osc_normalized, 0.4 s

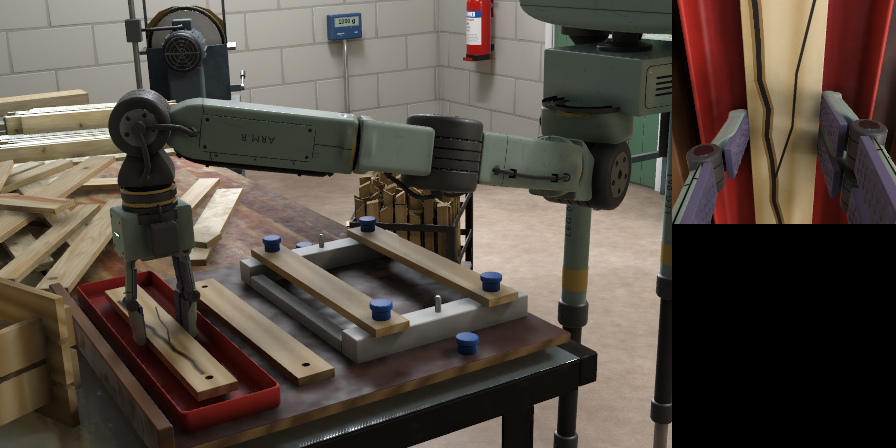R 902 4 43, 0 0 -100, -100 0 0, 45. Camera 1198 1012 474, -45 -84 -29, -88 48 -4

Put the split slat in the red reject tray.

[0.002, 0.000, -0.033, 0.000, 0.000, 0.000, 0.40]
